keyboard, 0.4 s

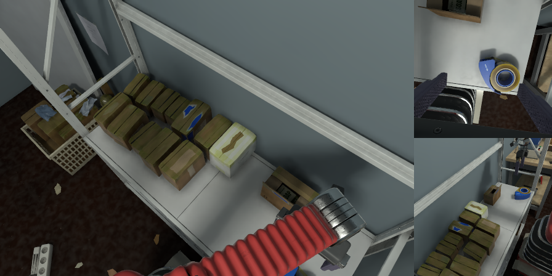R 172 776 127, 0 100 0, 75 0 -66, 128. Camera 1095, -7 86 50, 100 8 0

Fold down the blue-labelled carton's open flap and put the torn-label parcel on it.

> a1 f5 w9 i2 l1 x40
